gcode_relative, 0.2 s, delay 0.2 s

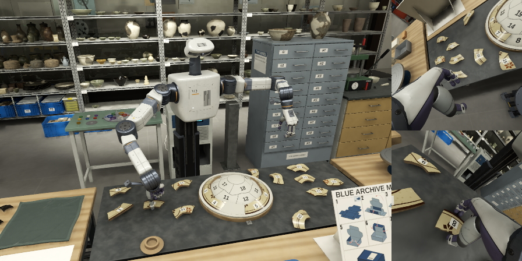R 473 -436 17, 2 0 -100, -92 38 -1, 58, tips 15 10 125, 23 84 125, 6 83 125, -10 40 66, -21 39 60. L 447 368 213, -34 1 -94, -94 0 34, 54, tips 15 -12 124, 24 -81 125, 6 -81 126, -10 -40 66, -21 -39 59. Base. Camera 1514 -698 849, -83 39 -40, 44 90 -2

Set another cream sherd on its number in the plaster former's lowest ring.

T1 G91 G1 X0.0 Y0.0 Z0.0 A0.0 B0.0 C0.0 S43.6
T1 M100 (thumb) 0.1 2.1 0.0
T1 M100 (index) 0.0 -3.7 0.0
T1 M100 (middle) 0.0 -3.7 0.1
T2 G91 G1 X0.0 Y0.0 Z0.0 A0.0 B0.0 C0.0 S53.8
